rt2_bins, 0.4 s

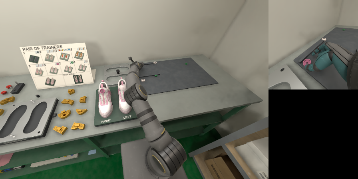R 764 -47 857, 71 21 -67, 28 -96 0, 25, tips 13 14 105, 13 65 106, 6 37 62. Base. Head -12 48. Camera 17 142 1390, 65 -14 -74, -21 -98 0

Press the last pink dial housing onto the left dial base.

0 131 129 125 128 128 128 176 128 128 128 128 128 128 128 128 128 128 128 128 128 128
